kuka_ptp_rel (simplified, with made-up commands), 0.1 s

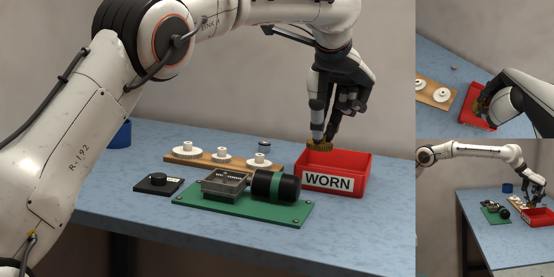R joints 29 36 56 -3 61 -33, 770 -324 114, 3 5 -100, 96 -28 1, 9, tips 21 47 176, 34 77 178, 9 78 177, -14 60 80, -31 60 73. Torso joints 352. Camera -467 -368 440, 94 21 -28, 23 -97 5

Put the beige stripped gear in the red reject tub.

PTP_REL {A1 0.37, A2 3.55, A3 -5.19, A4 -0.64, A5 2.04, A6 -0.63}
GRIP(0.0)
